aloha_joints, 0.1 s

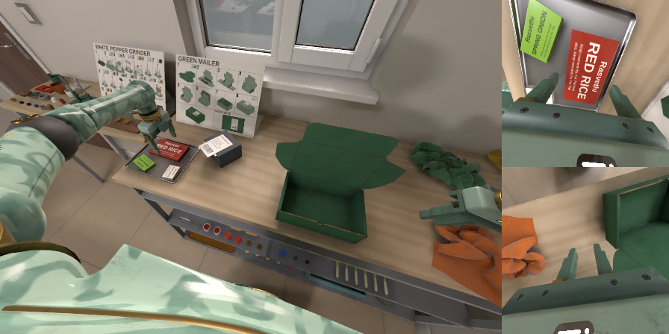R joints 66 81 -69 116 112 -82 59, 411 -352 158, 17 25 -95, 1 97 25, 31. L joints 70 53 -72 51 109 -94 -68, 524 516 63, 0 -1 -100, 100 -6 0, 95. Torso joints 384. Base. Head 17 52. Camera 123 23 564, 59 18 -78, 29 -96 0
[1.220, 0.928, -1.264, 0.898, 1.905, -1.645, -1.187, 0.87, 1.147, 1.405, -1.200, 2.027, 1.963, -1.423, 1.021, 0.28, 0.384, 0.000, 0.000, 0.000, 0.299, 0.899]

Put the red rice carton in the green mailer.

[1.213, 0.922, -1.263, 0.887, 1.891, -1.628, -1.197, 0.87, 1.147, 1.405, -1.200, 2.027, 1.963, -1.423, 1.021, 0.28, 0.384, 0.000, 0.000, 0.000, 0.296, 0.899]
